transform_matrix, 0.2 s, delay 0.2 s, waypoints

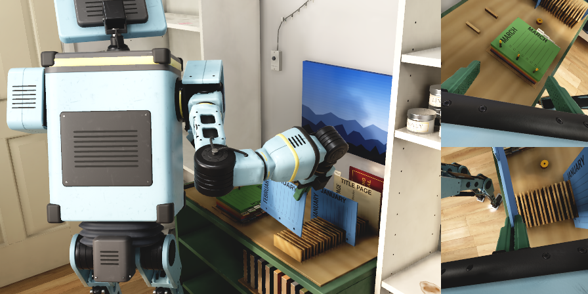R -72 -511 215, 39 32 -87, 61 -79 -2, 3. L 356 -245 178, -30 -65 -70, -91 41 1, 110. Base. Camera -1315 -407 817, 94 8 -34, 8 -100 -4
right matrix: 0.692 0.609 0.387 -0.072 0.520 -0.793 0.318 -0.511 0.501 -0.019 -0.865 0.215; gripper: 0.003
left matrix: -0.283 -0.912 -0.296 0.356 -0.640 0.409 -0.651 -0.245 0.715 0.005 -0.699 0.178; gripper: 0.110
base: 0.000 0.000 0.000

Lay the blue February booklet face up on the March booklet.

right matrix: 0.648 0.505 0.570 0.006 0.200 -0.835 0.513 -0.475 0.735 -0.218 -0.642 0.275; gripper: 0.000
left matrix: -0.284 -0.913 -0.291 0.355 -0.645 0.407 -0.647 -0.246 0.709 0.004 -0.705 0.177
